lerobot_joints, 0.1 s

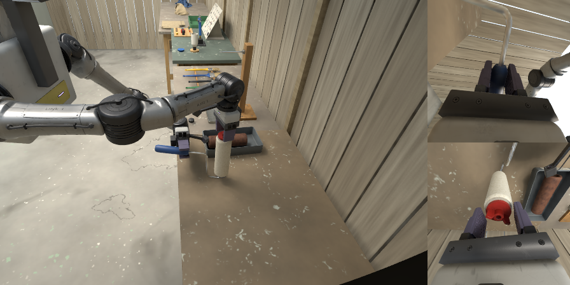R joints 89 -1 -85 41 86 -92 -164, 678 -4 240, 0 1 -100, -43 91 1, 54. L joints 30 26 -46 92 123 -35 9, 530 6 128, 24 -97 3, 1 3 100, 28. Torso joints 386. Base. Camera 654 -708 753, -1 78 -62, 100 5 4
{"right_j1.pos": 89.1, "right_j2.pos": -0.8, "right_j3.pos": -85.0, "right_j4.pos": 41.0, "right_j5.pos": 85.8, "right_j6.pos": -92.4, "right_j7.pos": -163.5, "right_grip.pos": 58, "left_j1.pos": 29.9, "left_j2.pos": 25.7, "left_j3.pos": -45.9, "left_j4.pos": 92.0, "left_j5.pos": 122.5, "left_j6.pos": -34.6, "left_j7.pos": 9.1, "left_grip.pos": 29, "t1.pos": 386.0, "forward.pos": 0.0, "left.pos": 0.0, "turn_left.pos": 0.0}

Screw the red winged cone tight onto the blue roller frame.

{"right_j1.pos": 89.1, "right_j2.pos": -0.9, "right_j3.pos": -85.0, "right_j4.pos": 40.7, "right_j5.pos": 85.8, "right_j6.pos": -92.4, "right_j7.pos": -163.7, "right_grip.pos": 15, "left_j1.pos": 29.9, "left_j2.pos": 25.7, "left_j3.pos": -45.9, "left_j4.pos": 92.0, "left_j5.pos": 122.5, "left_j6.pos": -34.5, "left_j7.pos": 9.2, "left_grip.pos": 1, "t1.pos": 386.1, "forward.pos": 0.0, "left.pos": 0.1, "turn_left.pos": 0.0}
